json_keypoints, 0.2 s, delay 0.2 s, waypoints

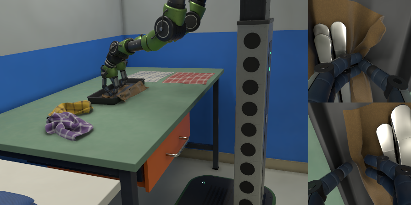R 627 -65 831, 10 0 -99, -99 -1 -10, 19, tips 0 -20 146, 12 16 147, -12 16 147. L 573 88 823, -3 0 -100, 99 10 -3, 0, tips 0 7 146, 12 -5 147, -12 -4 147. Base. Camera -269 1350 1204, 41 -87 -28, -91 -42 -5
{"right": {"points": [615.4, -65.1, 950.9, 646.9, -64.9, 833.5, 608.0, -65.1, 829.5], "thumb": [0.0, -20.2, 146.4], "index": [11.5, 16.1, 146.6], "middle": [-11.5, 16.1, 146.7]}, "left": {"points": [576.5, 88.3, 942.6, 582.6, 89.4, 822.4, 562.7, 87.4, 823.0], "thumb": [0.0, 6.6, 146.4], "index": [11.5, -4.5, 147.1], "middle": [-11.5, -3.7, 147.2]}, "base": [0.0, 0.0, 0.000]}

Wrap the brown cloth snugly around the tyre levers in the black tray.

{"right": {"points": [616.4, -65.0, 957.7, 644.8, -64.8, 839.6, 607.9, -65.0, 836.5], "thumb": [0.0, -17.7, 145.4], "index": [11.5, 16.3, 147.3], "middle": [-11.5, 16.8, 146.2]}, "left": {"points": [577.0, 89.4, 942.6, 582.8, 89.5, 822.3, 562.9, 87.4, 823.0], "thumb": [0.0, -11.7, 137.0], "index": [11.5, 8.7, 140.7], "middle": [-11.5, 10.0, 140.6]}}
